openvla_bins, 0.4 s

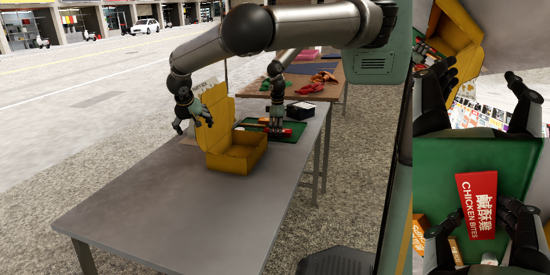R 364 -34 1498, 10 91 39, -39 40 -83, 55, tips 0 -40 145, 23 34 147, 0 33 147, -23 34 147. L -46 -43 1070, 15 51 85, -91 40 -8, 90, tips 0 55 145, 23 -53 147, 0 -53 147, -23 -53 147. Base. Camera 614, -9 -92 -39

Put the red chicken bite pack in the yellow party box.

127 120 124 128 128 128 78 128 137 128 128 124 127 128 129 127 128 124 127 128 128 128 128 128 128 183 128 128 128 128 128 128 128 128 128 128 128 128 128 128 128
